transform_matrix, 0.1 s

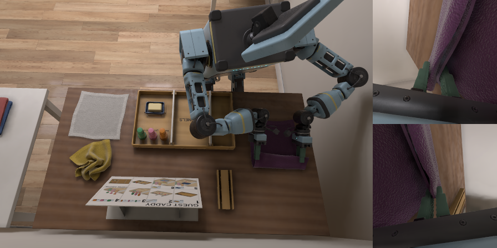R 531 -8 30, 84 -18 -51, 50 -9 86, 7. L 581 201 29, 85 -16 -50, -49 10 -87, 22. Base. Camera 764 -419 1157, -38 8 -92, 18 98 1
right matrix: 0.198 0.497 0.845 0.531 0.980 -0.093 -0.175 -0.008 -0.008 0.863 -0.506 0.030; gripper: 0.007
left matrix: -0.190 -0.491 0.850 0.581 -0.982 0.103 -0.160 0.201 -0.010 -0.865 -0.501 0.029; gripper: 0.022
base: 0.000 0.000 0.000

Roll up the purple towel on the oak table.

right matrix: 0.199 0.497 0.845 0.530 0.980 -0.092 -0.177 -0.011 -0.010 0.863 -0.505 0.029; gripper: 0.004
left matrix: -0.189 -0.491 0.850 0.583 -0.982 0.103 -0.159 0.209 -0.010 -0.865 -0.502 0.029; gripper: 0.023
